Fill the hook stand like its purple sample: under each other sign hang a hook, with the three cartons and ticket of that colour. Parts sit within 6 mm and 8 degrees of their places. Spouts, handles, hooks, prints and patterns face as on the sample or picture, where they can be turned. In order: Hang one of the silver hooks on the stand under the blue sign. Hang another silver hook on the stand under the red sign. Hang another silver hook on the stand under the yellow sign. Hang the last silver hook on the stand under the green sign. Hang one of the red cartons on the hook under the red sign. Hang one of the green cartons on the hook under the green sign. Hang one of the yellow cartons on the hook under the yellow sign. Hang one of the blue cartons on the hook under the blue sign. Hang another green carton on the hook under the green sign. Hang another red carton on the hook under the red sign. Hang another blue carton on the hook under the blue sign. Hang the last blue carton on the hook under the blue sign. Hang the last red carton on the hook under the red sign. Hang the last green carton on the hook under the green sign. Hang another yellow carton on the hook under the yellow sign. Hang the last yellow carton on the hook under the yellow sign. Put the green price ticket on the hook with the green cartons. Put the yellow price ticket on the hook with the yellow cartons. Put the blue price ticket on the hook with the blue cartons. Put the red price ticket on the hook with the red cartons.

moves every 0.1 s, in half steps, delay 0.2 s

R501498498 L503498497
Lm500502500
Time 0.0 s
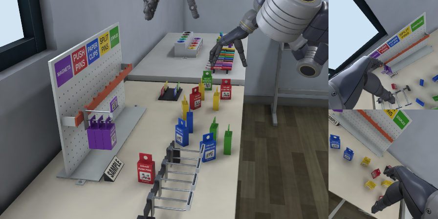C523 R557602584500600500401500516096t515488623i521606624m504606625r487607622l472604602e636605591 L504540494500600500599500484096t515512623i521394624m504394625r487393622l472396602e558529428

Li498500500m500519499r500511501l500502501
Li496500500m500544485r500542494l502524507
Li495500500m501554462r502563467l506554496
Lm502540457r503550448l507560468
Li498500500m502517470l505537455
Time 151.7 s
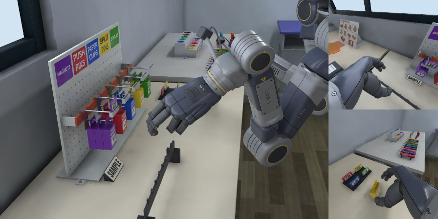C523 R540631612440580500501500600059t515510624i524584625m507584625r490540566l478539559e630624545 L499589435464582544577500563059t515490624i524416625m506416626r490460566l478461559e562615457

R482540500
R490524499t500505500i500495500m500495500
R497508500t500504500i500495500m500495500
Rt500504500i500495500m500495500
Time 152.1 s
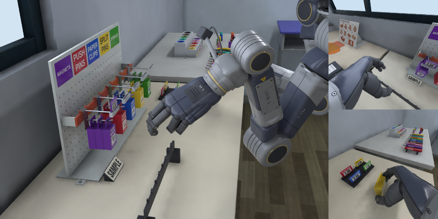C523 R535640612440580501501500600048t515515624i524579626m507579625r490540566l478539559e630624545 L499589435464582544577500563059t515490624i524416625m506416626r490460566l478461559e562615457

Rt499504500i500495500m500495500
Rt499504500i500495500m500495500
Rt500501500i500499500m500499500
Rt501505499i500498499m500498499r500500498l501500499
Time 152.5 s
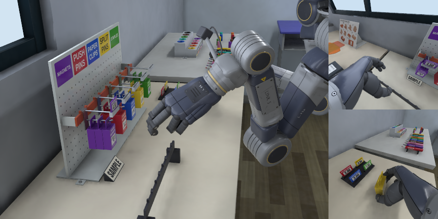C523 R535640612440580501501500600040t515518624i524573626m507573626r490540566l478539559e630624545 L499589435464582544577500563059t515490624i524416625m506416626r490460566l478461559e562615457

R501488498t501508499i500497499m500498499r500500497l501501497
R498474499t501509499i499496499m500496499
R485462487500502500500r500500497l501500497
R466456469500504500500t500507499r500500497l500500498
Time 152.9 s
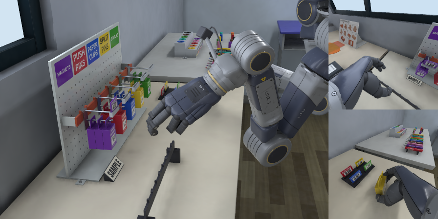C523 R535638612440580501501500600039t515519624i524573625m507573625r490540564l479540557e629624546 L499589435464582544577500563059t515490624i524416625m506416626r490460566l478461559e562615457

R448456450500506503500l500500498
R434462436500508503500r500500497l500501498
R430468425500508500500e433492606
R430472419500508500500e414480598
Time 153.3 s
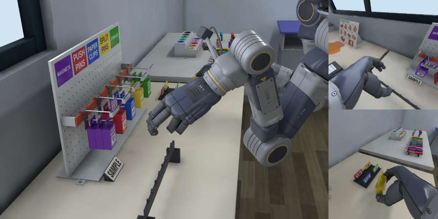C523 R524629602439579503505500600039t515519624i523573625m507573625r490540561l478540554e623625561 L499589435464582544577500563059t515490624i524416625m506416626r490460566l478461559e562615457

R434474417500508503500t501507499r500501498l500501499e401472573
R438476413500508503500
R440478410499508502500
R443478407499508502500i500496500r500501499
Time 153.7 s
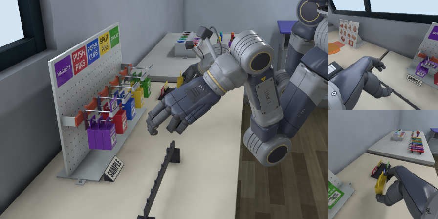C523 R509623584439579508512499599039t515519624i523573625m507573625r490541558l478541553e602619577 L499589436464582544577500563059t515490624i524416625m506416626r490460566l478461559e562615457

R446480404499506502500
R448482403499506502500e408456463
R452486406499506502500e416454454
R453488413499506502500e428456446
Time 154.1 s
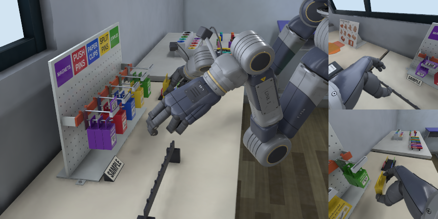C523 R497619563439578511518500598039t515519624i524573626m507573625r490542557l478542553e581611572 L499589435464582544577500563059t515490624i524416625m506416626r490460566l478461559e562615457

R457494434499506502500
R459498459
R472500481
R490500494
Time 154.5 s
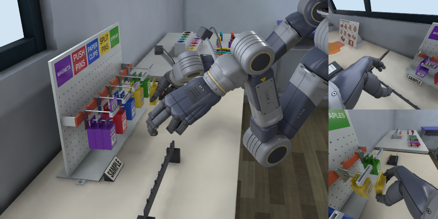C523 R486618548439578514522500598039t515519624i524573626m507573625r490542557l478542553e568602562 L499589435464582544577500563059t515490624i524416625m506416626r490460566l478461559e562615457

hold
hold
R488498508
R471500512499498502500
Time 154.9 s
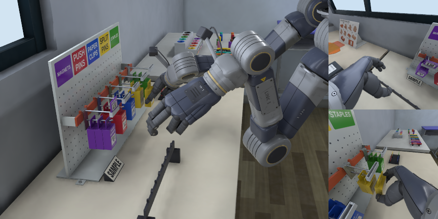C523 R485618547439578514522500598039t515519624i524573626m507573625r490542557l478542553e567601561 L499589435464582544577500563059t515490624i524416625m506416626r490460566l478461559e562615457

R472500511
R481500507
R485500505
R486504504
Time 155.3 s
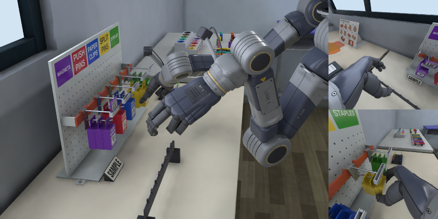C523 R479619549438578513521501598039t515519624i524573626m507573625r490542557l478542553e565599560 L499589435464582544577500563059t515490624i524416625m506416626r490460566l478461559e562615457

R486504504
R486502504
R492500503
Rt500506499i500497499m499497499
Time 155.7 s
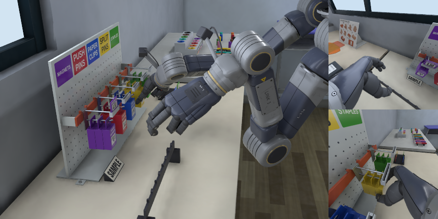C523 R475620550438578513521501598039t515519624i524573626m507573625r490542557l478542553e563597559 L499589435464582544577500563059t515490624i524416625m506416626r490460566l478461559e562615457

R503500503t500502500i500499500m500499500
Rt500499500i500501500m500501500
R503500503t500498500i500502500m500502500
Rt500497500i500504500m500504500
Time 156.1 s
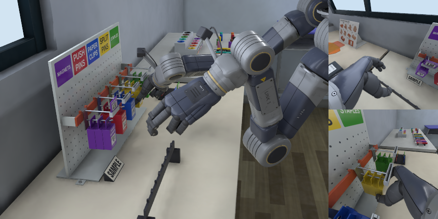C523 R475620550438578513521501598041t515518624i524574626m507574626r490542557l478542553e563597559 L499589435464582544577500563059t515490624i524416625m506416626r490460566l478461559e562615457

Rt500496500i500505500m500505500
Rt500493500i500509500m500508500r500500503l500500502
Rt500495500r500499504l501497503
Ri500504500l501498504
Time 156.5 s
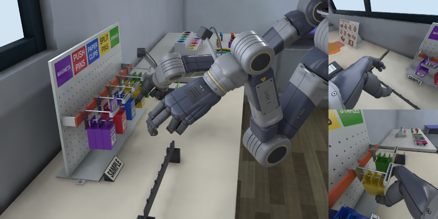C523 R475620550438577513521501598052t515513624i524580626m507580626r490542558l478542553e563597559 L499589435464582544577500563059t515490624i524416625m506416626r490460566l478461559e562615457

Rr500500502l500500503
Rr500500502l500500503
Rr500500502
R508498499r500500502l501499502
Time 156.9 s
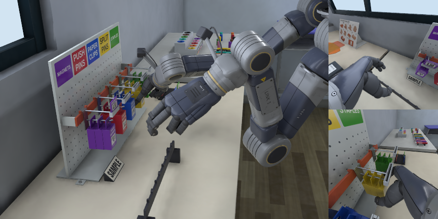C523 R475620550438578513521501598058t515510624i524584626m506583626r490541562l478540557e563597559 L499589435464582544577500563059t515490624i524416625m506416626r490460566l478461559e562615457

R525496495r500500502
R545492491r500500502l500500501
R560488488e522522514
R573484486r500499501e524524515
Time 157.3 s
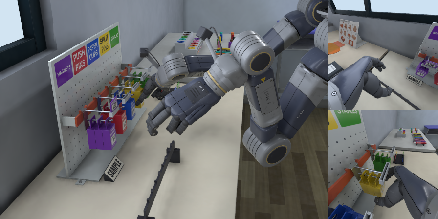C523 R480619549438577513521501598058t515510624i524584626m506583626r490541565l479539559e566600560 L499589435464582544577500563059t515490624i524416625m506416626r490460566l478461559e562615457

R580476484e526526509
R579470481e543542474
R570468483500500500500e563552433
R559476490e564546426
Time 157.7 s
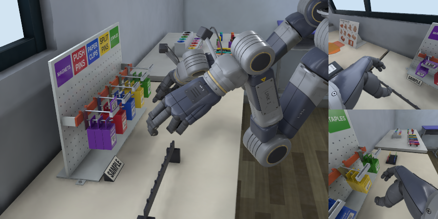C523 R496614545438577512521501598058t515510624i524584626m506583626r490540566l478539560e573607560 L499589435464582544577500563059t515490624i524416625m506416626r490460566l478461559e562615457

R538498496e545530454
R518516500e526516482
Re511506493
hold
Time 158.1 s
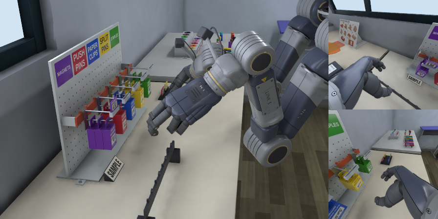C523 R504613544438577512521501598058t515510624i524584626m506583626r490540566l478539560e583614550 L499589435464582544577500563059t515490624i524416625m506416626r490460566l478461559e562615457

hold
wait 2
Rt500497501i499504501m499493498
Rt500489501i496512501m498474485
Rt500483500i494518499m499464467
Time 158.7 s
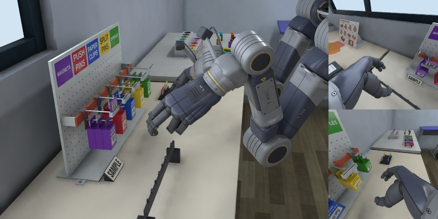C523 R504614544438577512521501598059t515509625i524585626m506582625r490540566l478539560e584614550 L499589435464582544577500563059t515490624i524416625m506416626r490460566l478461559e562615457

Rt500483498i494516497m501473459
Rt500489497i495509497m501487467
hold
Rt500498499m500498493
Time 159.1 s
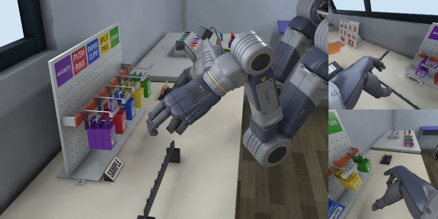C523 R504614544438577512521501598069t515490624i517604624m506545582r490540566l478539560e584614550 L499589435464582544577500563059t515490624i524416625m506416626r490460566l478461559e562615457

Rm500500497
hold
R503500503t500508502i500497501
R505500522501496498500t500518502i500488501
R506502545504488495500i500488501
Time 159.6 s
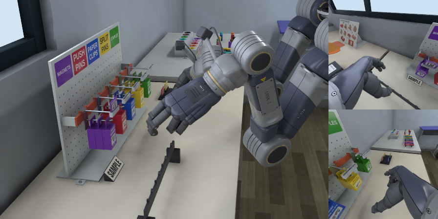C523 R504614544438577512521501598070t515488623i515603624m506544574r490540566l478539560e584614550 L499589435464582544577500563059t515490624i524416625m506416626r490460566l478461559e562615457

R506504561508480491500t500512500i500490500
R505504568509474487500t500510499i500491499
R507504572510470485500t500512500i500490500
R509504573512468486500t500512500i500489500
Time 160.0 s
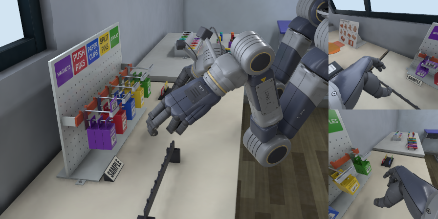C523 R505614553441580509510496599044t515507625i515589626m506544574r490540566l478539560e590618556 L499589435464582544577500563059t515490624i524416625m506416626r490460566l478461559e562615457

R507504575512468486500t500510500i500488500
R507504575510468485500t500509500i500488500
R507504575510466485500t500508500i500487500
R507506575513466485500t500508500i499494500
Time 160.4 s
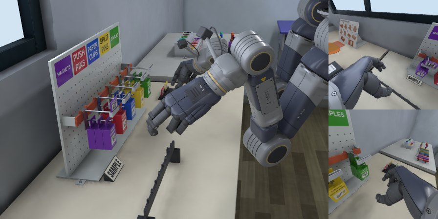C523 R506616569449586502485489598023t515521624i515575626m506544574r490540566l478539560e598621562 L499589435464582544577500563059t515490624i524416625m506416626r490460566l478461559e562615457

R507506575513468485500t500503500i500495500
R506506573512468486500t500499500
R506506573510466485500t501504499i501492499m500500499r500500499l500500499
R506506573511466483500t500502500i500499500m501500500r500501500l501500500
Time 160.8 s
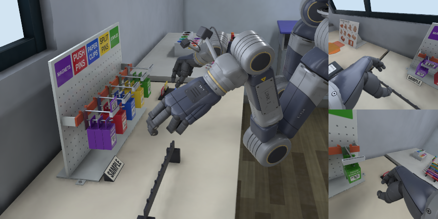C523 R508617585459591498460484590011t515528625i515566626m506544574r490540566l478539560e603622565 L499589435464582544577500563059t515490624i524416625m506416626r490460566l478461559e562615457

R506506573513468485500
R507508572512468486500m500500501r500500501
R507508572512468486500
R507510572513466485500e489488541
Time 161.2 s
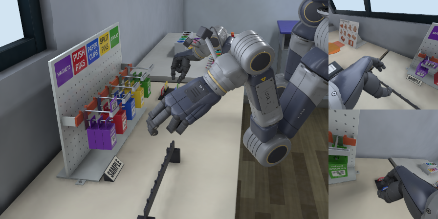C523 R509619601471596497437483576009t515530624i516563626m507544574r490541566l479539560e602621570 L499589435464582544577500563059t515490624i524416625m506416626r490460566l478461559e562615457

R507512572513466485500
R507512572510468485500
R505514568510468485500
R505516565510470488500
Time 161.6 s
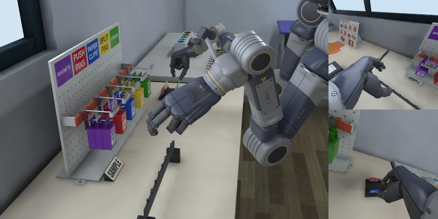C523 R510622617482598500418486556009t515529625i516564626m506544575r490540566l479539560e599618578 L499589436464582544577500563059t515490624i524416625m506416626r490460566l478461559e562615457

R506522555508480491500
R506528542504490495500
R505520522503496497500
R502506507503498500500
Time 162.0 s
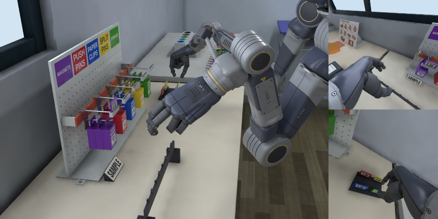C523 R511626630491600503409490539009t515529625i516564626m506544575r490540566l479539560e598615584 L499589436464582544577500563059t515490624i524416625m506416626r490460566l478461559e562615457

hold
hold
hold
hold
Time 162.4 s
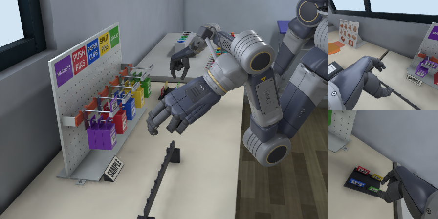C523 R511628632491600504408490538009t515529625i516564626m506544575r490540566l479539560e598615585 L499589436464582544577500563059t515490624i524416625m506416626r490460566l478461559e562615457

R501498498
R501496496
hold
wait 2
R503520500
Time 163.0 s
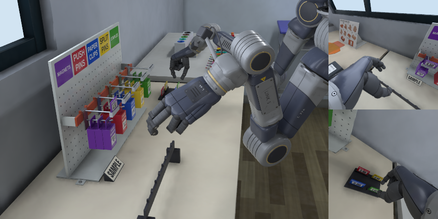C523 R511628632491600504408490538009t515529625i516564626m506544575r490540566l479539560e598616585 L499589436464582544577500563059t515490624i524416625m506416626r490460566l478461559e562615457

R503538500t500505500i500494500
R502542501t500506500
R502532501t500506500i501493500
R503518500t500505500i501493500
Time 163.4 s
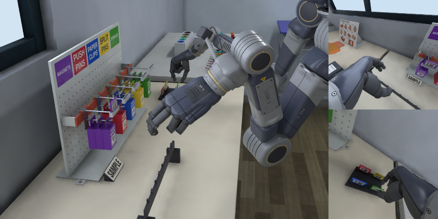C523 R511634632491600504408490538005t515532625i515561626m506544575r490540566l479539560e600617583 L499589436464582544577500563059t515490624i524416625m506416626r490460566l478461559e562615457

Rt500505500i501493500
Rt500505500
R501498498
Rt500505498i501494498m500500499r500500499
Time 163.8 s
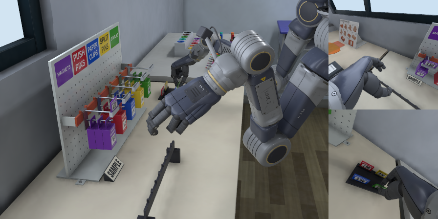C523 R511637632491600504408490538000t515538625i516553626m506544575r490540566l479539560e600617582 L499589436464582544577500563059t515490624i524416625m506416626r490460566l478461559e562615457

Rt501508496i502489496m500500497r500500497l500500498
Rt501508496l500500497
Rt501509497m500500497r500500497
R501496498m500500497r500500497l501500497
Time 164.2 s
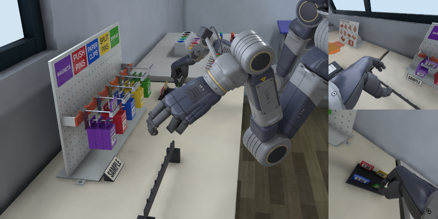C523 R511637632491600504408490538000t515539624i517552626m506544573r490540564l479539558e600617582 L499589436464582544577500563059t515490624i524416625m506416626r490460566l478461559e562615457

R501484498m500500497r500500497
R503466497m500500497r500500497l500500498
R503448484499500502500m500500497r499500497l500500498
R500434469496500502500
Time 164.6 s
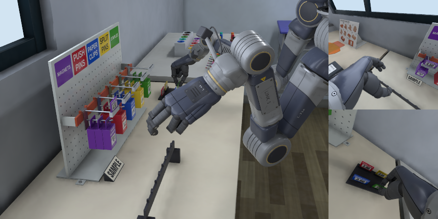C523 R511635632491600504408490538000t515539624i517552626m506544569r491540561l480539555e599617583 L499589436464582544577500563059t515490624i524416625m506416626r490460566l478461559e562615457

R496424449493500502500m500500497r500501498l500501498
R493422434493500502500
R488424424493500502500m500500497r500501498
R481426421493500502500m500501498r499501499l500501499
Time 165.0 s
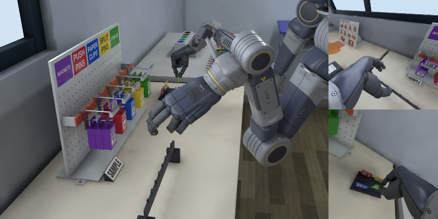C523 R511620624489599501408490538000t515539624i517552626m506544565r490540558l479540553e596615583 L499589436464582544577500563059t515490624i524416625m506416626r490460566l478461559e562615457

R477428420492500503500
R474430420492500503500
R470434419492500503500t502509497r500502499l500501499e454470505
R464438419493500502500
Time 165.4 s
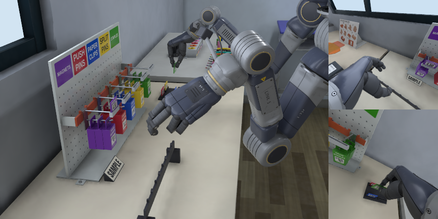C523 R506605606487599496408490539000t515539624i517552626m506545563r490541557l478541552e587611584 L499589436464582544577500563059t515490624i524416625m506416626r490460566l478461559e562615457

R460440421493500502500
R455442420492498503500
R452450424492498503500
R452462430493500502500
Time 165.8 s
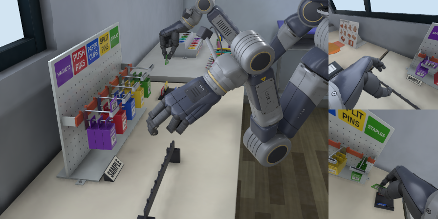C523 R498591589486598490409491539000t516539624i517552626m506545563r490543556l478542551e576603583 L499589436464582544577500563059t515490624i524416625m506416626r490460566l478461559e562615457

R460486448496500502500
R470506464497500503500
R486508483
hold
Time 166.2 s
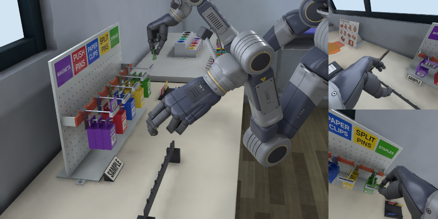C523 R488586575484598486409491539000t516539624i517552626m506545563r490543556l478542551e569598578 L499589435464582544577500563059t515490624i524416625m506416626r490460566l478461559e562615457

hold
hold
hold
hold
hold
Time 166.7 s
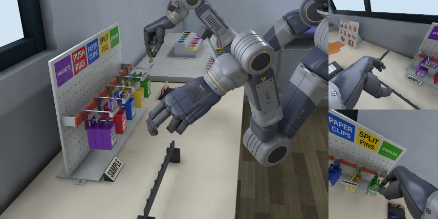C523 R486587574484598486409490540000t516539624i517552626m506545563r490543556l478542551e569599578 L499589435464582544577500563059t515490624i524416625m506416626r490460566l478461559e562615457

R503498503
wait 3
R497508500501498493500
R494518500500496487500
R497518500501496490500
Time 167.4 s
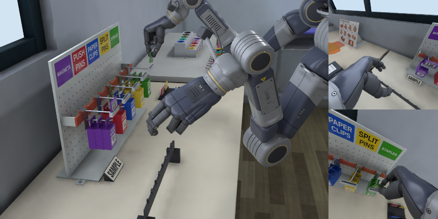C523 R486587574484598486409491539000t516539624i517552626m506545563r490543556l478542551e568598578 L499589435464582544577500563059t515490624i524416625m506416626r490460566l478461559e562615457

R502514501
R505508504503500500500
R505504507506500500500
R503504500515500497500
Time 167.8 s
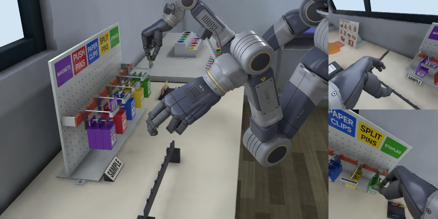C523 R486591574490599486407496537000t516539624i517552626m506545563r490543556l478542551e568598578 L499589435464582544577500563059t515490624i524416625m506416626r490460566l478461559e562615457

R499506492525500495500
R498506487522500493500
R498506490515502492500
R500504494508502494500
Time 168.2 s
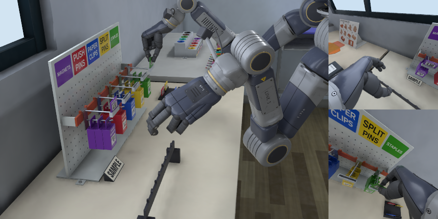C523 R486592574493600499407494537000t516539624i517552626m506545563r490543556l478542551e567597578 L499589435464582544577500563059t515490624i524416625m506416626r490460566l478461559e562615457

hold
hold
hold
Rt501505499i500495499
